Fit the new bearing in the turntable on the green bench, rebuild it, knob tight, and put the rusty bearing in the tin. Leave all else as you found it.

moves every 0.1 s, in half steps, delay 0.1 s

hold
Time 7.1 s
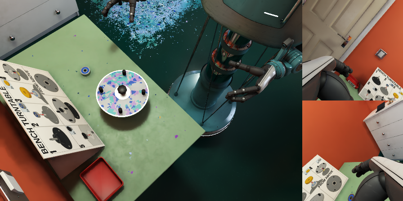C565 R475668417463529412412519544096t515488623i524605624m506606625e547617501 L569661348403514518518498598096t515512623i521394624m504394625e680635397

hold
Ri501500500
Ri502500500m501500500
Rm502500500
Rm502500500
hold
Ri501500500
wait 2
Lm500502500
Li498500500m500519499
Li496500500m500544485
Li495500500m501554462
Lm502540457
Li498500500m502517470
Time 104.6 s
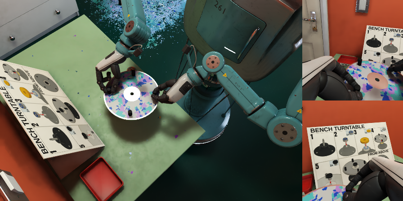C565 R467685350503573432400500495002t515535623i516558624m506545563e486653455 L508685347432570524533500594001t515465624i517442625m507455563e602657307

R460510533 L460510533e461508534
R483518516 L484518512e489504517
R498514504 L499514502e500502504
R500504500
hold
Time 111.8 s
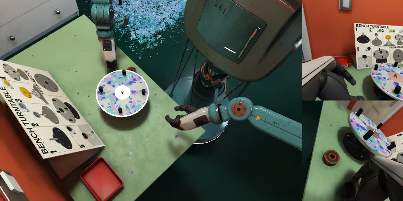C565 R465717398499599514506514401020t515522624i515572625m506544574e471621470 L525686327450571550571500570017t516475624i515430626m507456574e627633285

Rt501519495i502481495
Rm500500497
Rt502518495i503482495m500500497
Rm500500497
Rm500500497
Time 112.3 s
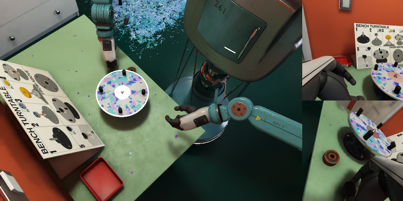C565 R465717398499599514506514401016t515526624i515569625m506543570e471621470 L525686327450571550571500570017t516475624i515430626m507456574e627633285

Rm500500497
R500498500500498500500
R498482499500486500500m500500497
R501460498501472498500
R502434496500452500500
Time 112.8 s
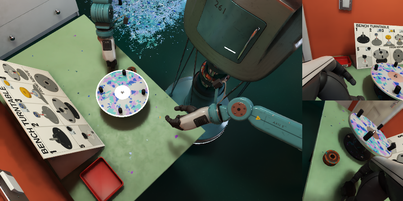C565 R465716398498599514510514401016t515526624i516569625m506544566e471620470 L525686327450571550571500570017t516475624i515430626m507456574e627633285

R503414495500434500500m500501498
R504398493500424500500
R506394489501416498500
R510410478501408498500e476480455
R514434462501400498500
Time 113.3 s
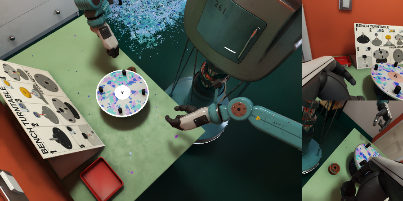C565 R466693396490599510563514424016t515526624i516569625m506545563e469613470 L525686327450571550571500570017t516475624i515430626m507456574e627633285

R517462443503396499500
R522484430502394501500
R525494425502394501500
R525496425502394501500e497508362
R525498425502394501500e508500363
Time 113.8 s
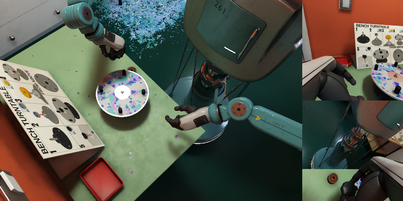C565 R471684381486599498599514507016t515526624i516569625m506545563e463615444 L525686327450571550571500571017t516475624i515430626m507456574e627633285

R524502426500394500500e519500372
R521504427500394500500e529500379
R520506429499398502500e536496392
R519514440499412502500
R514520453499428502500
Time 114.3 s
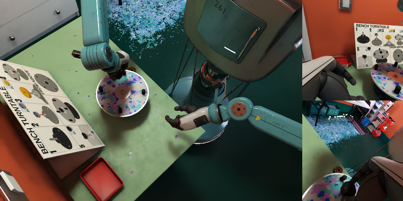C565 R477684362493599488550514585016t515526624i516569625m506545563e468615411 L525686327450571550571500570017t516475624i515430626m507456574e627633285

R509526471499448502500
R504528484499468502500
R501520494500486500500
R501506498500496500500
R500500500
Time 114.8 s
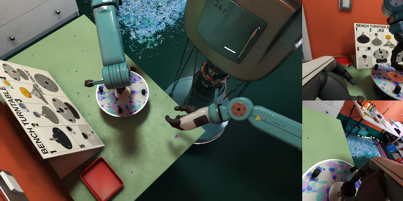C565 R479690354498599486511514598016t515526624i516569625m506545563e474617401 L525686327450571550571500570017t516475624i515430626m507456574e627633285

hold
hold
R503504499501500498500
R503510499504500497500
R501514498505500498500
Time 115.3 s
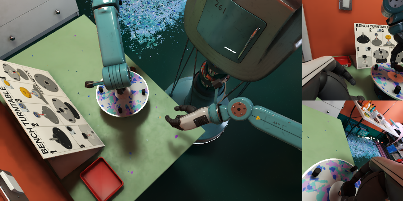C565 R480691354499599487511513599016t515526624i516569625m506545563e474617401 L525686327450571550571500570017t516475624i515430626m507456574e627633285

R501514498
R501512498
R500512500
R499508502
hold
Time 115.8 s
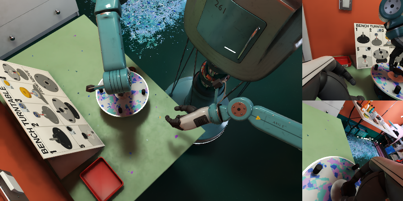C565 R480694354500599489511511599016t515526624i516569625m506545563e476619399 L525686327450571550571500570017t516475624i515430626m507456574e627633285

hold
R498504499500548500500
R498504499500596500500e494514515
R498504499498616499500
R499504497498618499500
R498504499500618500500e475512555
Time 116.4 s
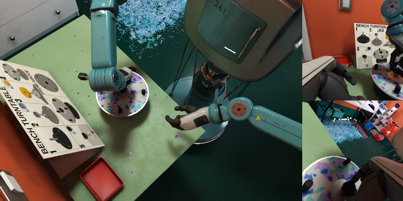C565 R480694354494599490560511579016t514526624i516569625m506545563e475621402 L525686327450571550571500570017t516475624i515430626m507456574e627633285

R496504498500618500500
R496504498498618499500
R496504500498618499500e473508588
R496504500498618499500
R496504500498618499500t504517495
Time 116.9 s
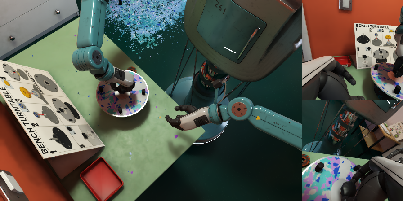C565 R479694353488599500598512486016t515526624i516569625m506545563e468624420 L525686327450571550571500570017t516475624i515430626m507456574e627633285

R495504502498610499500e486494577
R495504502498602499500
R496504503498598499500
R498504504498594499500
R498504504499592497500
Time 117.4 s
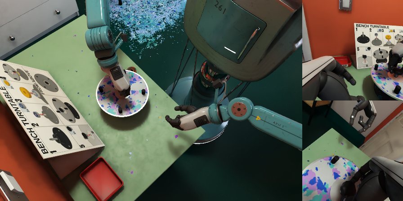C565 R479694354493599509544511411016t517526624i516569625m506545563e465622438 L525686327450571550571500570017t516475624i515430626m507456574e627633285

R498504504501594498500
R498504504500596500500
R500504504499602502500
R500504504500612500500
R501504503500618500500
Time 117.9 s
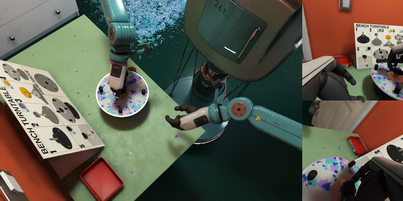C565 R479694354503599510461511409016t517526624i516569625m506545563e467630441 L525686327450571550571500570017t516475624i515430626m507456574e627633285

R501504503500618500500
R501504503499618502500t501517495
R501504503502618501500e545544424
R502504501502614501500
R502504501502608501500e533514427
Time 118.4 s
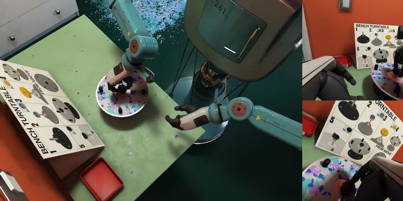C565 R479694354511599501401511490016t516525624i516568625m506545563e477643427 L525686327450571550571500570017t516475624i515430626m507456574e627633285

R502504501502590501500t502511498i501490498e501476435
R502504501502550501500t501502500i500498500e488466459
Rt501499500i500501500
Rt501499500i500501500
Rt501498500i500502500
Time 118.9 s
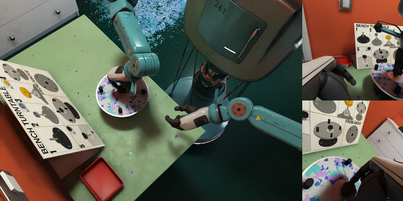C565 R480694354509599495413511548018t515524624i516569625m506545563e479641415 L525686327450571550571500570017t516475624i515430626m507456574e627633285

Rt500498500i500502500
Rt500497500i500503500
Rt500497500m500499502
Rt500497500i500502500m500499506
Ri499502500m500499508
Rm500499507
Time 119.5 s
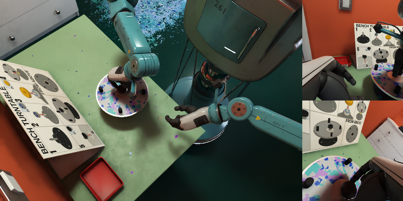C565 R480695354510599495413511548024t515520624i516573625m506544565e479641414 L525686327450571550571500570017t516475624i515430626m507456574e627633285

Rm500500505
Rt500499501m500501503
Rm500501502
Ri500501500
R498498499500482500500e484480505
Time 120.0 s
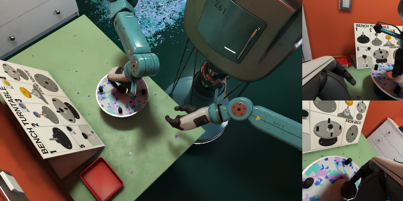C565 R480695354510599495413511548027t515518624i515575625m506544573e479641414 L525686327450571550571500570017t516475624i515430626m507456574e627633285

R497496496498440499500e461458526
R496494495496402498500
R498498499499386497500
R500498500502384496500
R501500498502384496500
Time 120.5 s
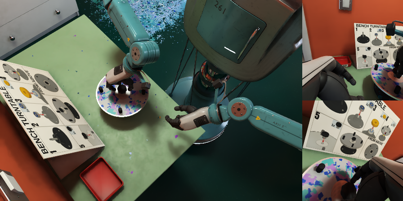C565 R479694354512599501401512490027t515518625i515576625m506544574e471633423 L525686327450571550571500570017t516475624i515430626m507456574e627633285

R502500496499384497500
R501500498499384497500e477454551
R501498498501386498500
R501498498501394498500
R501498498501400498500
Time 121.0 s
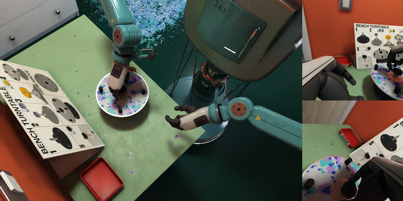C565 R479694354505599514460515410027t515518625i515576625m506544574e464622437 L525686327450571550571500570017t516475624i515430626m507456574e627633285

R501498498501406498500
R499498497501412498500
R501500498501414498500
R501500498500410500500
R503500499502406501500
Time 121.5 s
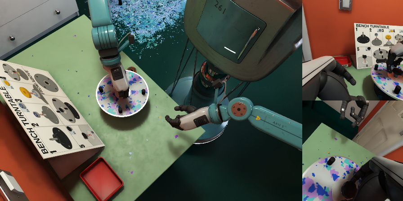C565 R479694354493599515541516410027t515518625i515576625m506544574e463615433 L525686327450571550571500570017t516475624i515430626m507456574e627633285

R504500500502400501500
R504500502502390501500e514508437
R501500503501384503500
R501500503501382503500
R501500503501384503500e524496431
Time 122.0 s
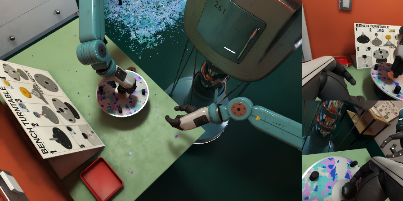C565 R479694354483598503597517481027t515518625i515576625m506544574e466618420 L525686327450571550571500570017t516475624i515430626m507456574e627633285

R499500502500384504500
R496500503498384504500
R495500504498382504500t500502500e517486457
R496500503498382504500t500506500i500496501
R496500503498386504500
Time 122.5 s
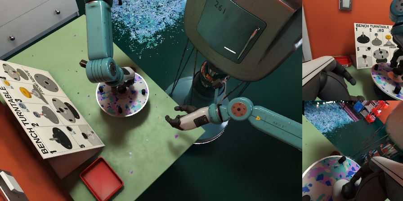C565 R479694354488598484563520575027t515518625i515576625m506544574e471616405 L525686327450571550571500570017t516475624i515430626m507456574e627633285

R497500501499418502500t500506500i500495500
R498500499500464500500t500505500i500493500
R500500500500492500500t500500499i500493500
Rt499503499i500497499
Rt500511497i501491497m500500499
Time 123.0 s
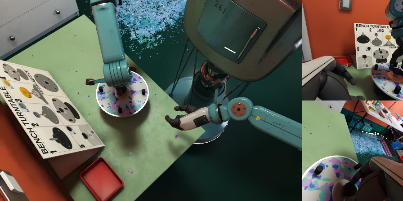C565 R479694354498598479511521597019t516523625i515570626m506544574e472614403 L525686327450571550571500570017t516475624i515430626m507456574e627633285

Rt501519495i503485495m500500497
R500500500500502500500t501522494i503481494
R503500499500536500500m500500497e500500500
R503500499500582500500m500500497
R504500497500612500500i502482495m500500497
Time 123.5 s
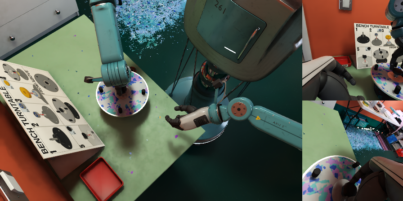C565 R479694354494598480528521594016t515525624i516569625m507544570e472614403 L525686327450571550571500570017t516475624i515430626m507456574e627633285

R504500497500620500500m500500497e486512534
R504500497500622500500
R502500496500622500500t503520495m500500497
R500500496500620500500e478502558
R498500495499620502500m500500497
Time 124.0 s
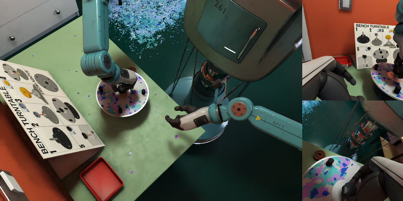C565 R480694354480598497596521518016t515525624i516569625m507544566e469618412 L525686327450571550571500570017t516475624i515430626m507456574e627633285

R498500495499620502500
R496500495498620499500e482488563
R495500497498614499500m500501499
R495500497500602500500
R496500498499594502500
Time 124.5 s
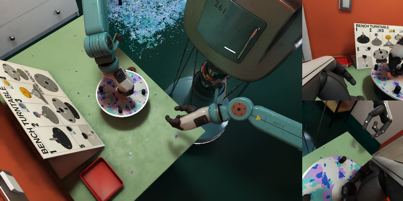C565 R480694354487598516562521424016t516526624i516569625m507545563e464616427 L525686327450571550571500570017t516475624i515430626m507456574e627633285

R496500500499594502500
R496500500500594500500
R495502502500598500500
R495502502500604500500
R495502502500610500500
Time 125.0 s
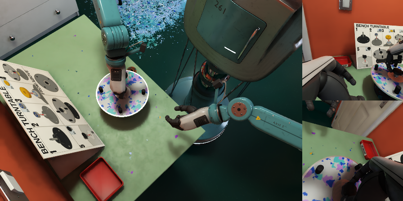C565 R480694354504598520482521404016t516526624i516569625m507545563e463616433 L525686327450571550571500570017t516475624i515430626m507456574e627633285

R494502503500616500500
R495500504500620500500
R495500504502622501500e520534454
R497502505502622501500
R497502505502622501500e527534446
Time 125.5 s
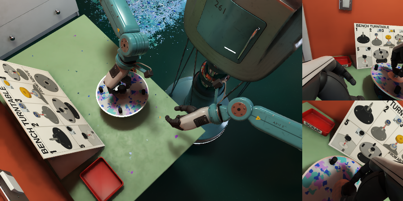C565 R479694354520598506407521470017t516525624i516569625m507545563e467626428 L525686327450571550571500570017t516475624i515430626m507456574e627633285

R499500506500622500500
R502500505500622500500
R502500505502602501500t501512497i501489497e529526459
R501500503502556501500t500502500i500498500
R499500502500518500500t500499500i500501500
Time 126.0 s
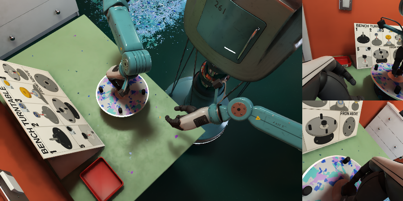C565 R479694354516598487425521562017t516525625i516569625m507545563e475635415 L525686327450571550571500570017t516475624i515430626m507456574e627633285

Rt500499500i500502500
Rt500499500i500502500
Rt500499500i500503500
Rt500495499i500504500m500499503
Rt500495499m500499506
Rt500497500m500500506
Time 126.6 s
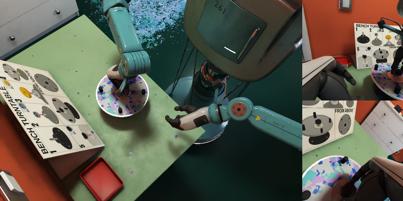C565 R479694354515598486427521565023t516521625i515573625m507545564e475635415 L525686327450571550571500570017t516475624i515430626m507456574e627633285

Rm500500506
Rm500500505
Rt500501500m500499504
Rt499501500
hold
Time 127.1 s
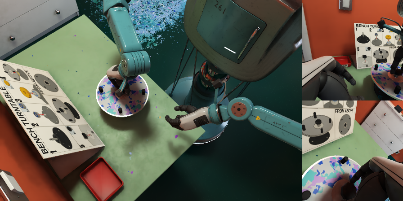C565 R479694354515598486426521564026t516518625i515575625m507543573e475635415 L525686327450571550571500570017t516475624i515430626m507456574e627633285

hold
R501500498500452500500m500500501
R499500497500402500500
R499500497501380498500e466462545
R499500497501378498500
R500500496500380500500
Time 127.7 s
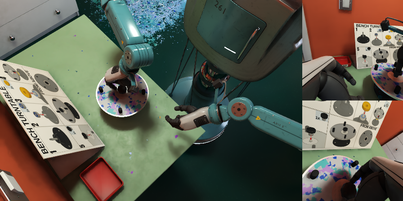C565 R479694354521598497403521515026t515518625i515575625m507543574e471631420 L525686327450571550571500570017t516475624i515430626m507456574e627633285

R502500496500380500500e473464549
R502500496498378499500
R504500497499380497500e481460540 L500500500
R504500497499382497500
R504498497498384499500e486456509
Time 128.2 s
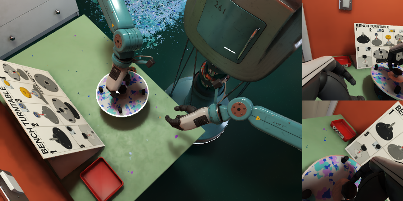C565 R479694354512598518444521420026t515518625i515575625m507543574e465621432 L525686327450571550571500570017t516475624i515430626m507456574e627633285

R503498499498394499500
R501498498499404497500
R503500499499406497500
R503500499500406500500
R502500501500406500500
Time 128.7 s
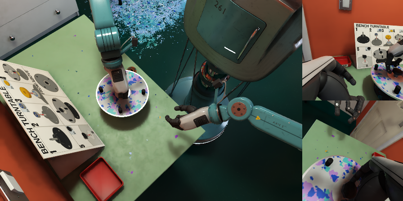C565 R480694354493598520533521408026t515518625i515575625m507543574e463614431 L525686327450571550571500570017t516475624i515430626m507456574e627633285

R504500502500398500500
R503500504500388500500e513512450
R501500503500380500500
R501500503500378500500e520504434
R501500503500378500500
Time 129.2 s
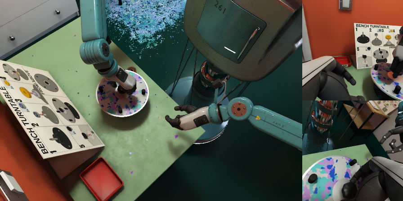C565 R480694354480598505594521475026t515518625i515575625m507543574e466617420 L525686327450571550571500570017t516475624i515430626m507456574e627633285

R498500504500378500500
R498500504502378501500e523492444
R495500504501378503500t500502500
R494500503501378503500t500505500i500496500e515482460
R495500502499380502500t500505500
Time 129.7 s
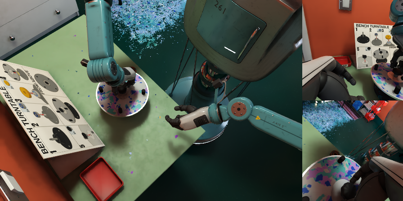C565 R480694354487598484565521574025t515519625i515575625m507543574e471616406 L525686327450571550571500570017t516475624i515430626m507456574e627633285

R496498500499414502500t500505500i500496500
R500500500502462501500t500505500i500496500
Rt500500499i500496500
Rt500503499i500499500
Rt500510498i501492498m500500498
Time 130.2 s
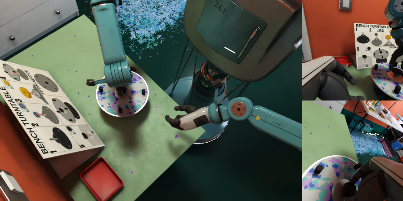C565 R479694354498598480510520597018t516523625i515570626m507543574e472613402 L525686327450571550571500570017t516475624i515430626m507456574e627633285

Rt501518496i502485496m500500497
R500500500500502500500t501521495i502482495m500500497
R500500500500536500500m500500497
R503500499498582499500t501520494i502482495m500500497e495508513
R503500499498612499500m500500497
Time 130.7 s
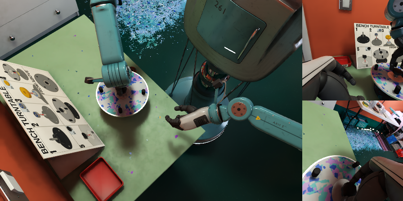C565 R480694354494598481528520594016t515525624i516569625m507543570e473614402 L525686327450571550571500570017t516475624i515430626m507456574e627633285

R504500497500620500500m500500497
R504500497500622500500e482510542
R502500496500622500500m500500497
R502500496500620500500
R500500496499620502500m500500497e477498563
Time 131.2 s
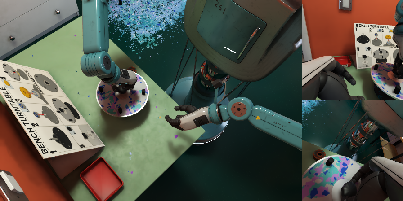C565 R480694354480598497596520518016t515525624i516569625m507543566e469617411 L525686327450571550571500570017t516475624i515430626m507456574e627633285

R499500497499620502500
R497500496500620500500e481484560
R497500496500614500500t503520495m500501499
R496500498500602500500
R496500498500594500500
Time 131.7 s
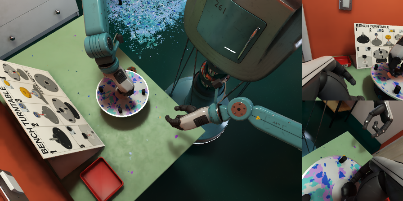C565 R480694354487598517562521425016t515525624i516569625m507544563e464615426 L525686327450571550571500570017t516475624i515430626m507456574e627633285

R496500500500594500500
R497500501500594500500
R497502501500596500500
R497502501500602500500
R496502503502608501500
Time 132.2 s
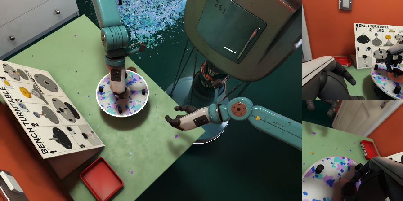C565 R480694354504598520483521404016t515526624i516569625m507544563e463615433 L525686327450571550571500570017t516475624i515430626m507456574e627633285

R496502503502614501500
R496502503502620501500
R497502505502622501500e519536456
R497502505502622501500
R500502504502622501500e527534446
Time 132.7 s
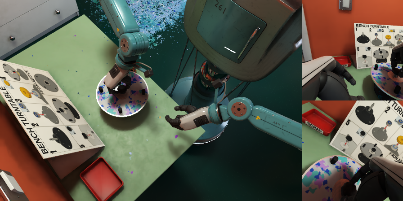C565 R479694354520598506408521467016t516525625i516569625m507544563e467625427 L525686327450571550571500570017t516475624i515430626m507456574e627633285

R500500504500622500500
R500502504500622500500
R502502505503606499500t501513497i501488497e529530459
R501500503503562499500t500503499i500497499
Rt500499500i500501500
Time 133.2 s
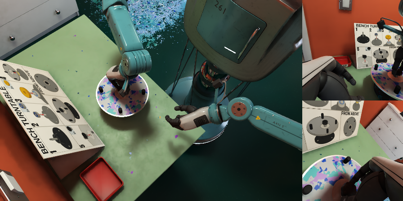C565 R479694354516598487424521562017t516525625i516569625m507544563e474634415 L525686327450571550571500570017t516475624i515430626m507456574e627633285

Rt500499500i500502500
Rt500499500i500502500
Rt500499500i500503500
R500500500t500494499i500505500m500499503
Rt500495499i500503500m500500506
Rt500497500m500500506
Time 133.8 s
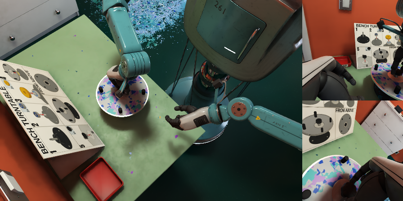C565 R479694354516598487426521564023t516521625i515574625m507544564e475634414 L525686327450571550571500570017t516475624i515430626m507456574e627633285

Rm500500506
Rm500500505
hold
Rm500500502
hold
